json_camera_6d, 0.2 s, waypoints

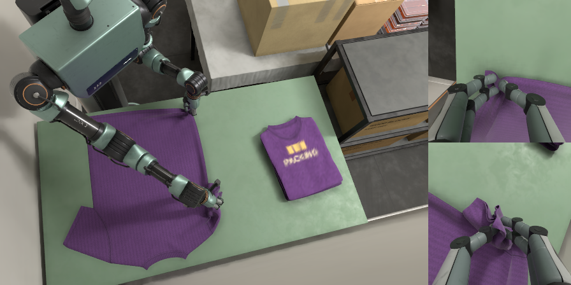R 4 228 1289, 34 22 92, 69 60 -40, 1, tips 0 -9 144, 12 9 145, -12 9 145. L -114 -151 1467, -18 36 91, 40 88 -27, 0, tips 0 6 145, 12 -13 145, -12 -7 147. Base. Camera 1364, 8 -33 -94
{"right": {"position": [0.004, 0.228, 1.289], "rotation": [0.636, -0.769, -0.054, 0.693, 0.601, -0.399], "gripper": 0.001, "thumb": [0.000, -0.009, 0.144], "index": [0.012, 0.009, 0.145], "middle": [-0.012, 0.009, 0.145]}, "left": {"position": [-0.114, -0.151, 1.467], "rotation": [0.898, -0.316, 0.306, 0.399, 0.878, -0.265], "gripper": 0.000, "thumb": [0.000, 0.006, 0.145], "index": [0.012, -0.013, 0.145], "middle": [-0.012, -0.007, 0.147]}, "base": [0.000, 0.000, 0.000]}

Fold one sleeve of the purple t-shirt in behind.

{"right": {"position": [0.002, 0.227, 1.287], "rotation": [0.646, -0.761, -0.056, 0.684, 0.610, -0.401], "gripper": 0.000, "thumb": [0.000, -0.007, 0.143], "index": [0.012, 0.007, 0.145], "middle": [-0.012, 0.007, 0.144]}, "left": {"position": [-0.117, -0.150, 1.463], "rotation": [0.898, -0.304, 0.319, 0.396, 0.873, -0.283], "gripper": 0.000, "thumb": [0.000, 0.001, 0.143], "index": [0.012, -0.013, 0.145], "middle": [-0.012, -0.001, 0.145]}, "base": [0.000, 0.000, 0.000]}
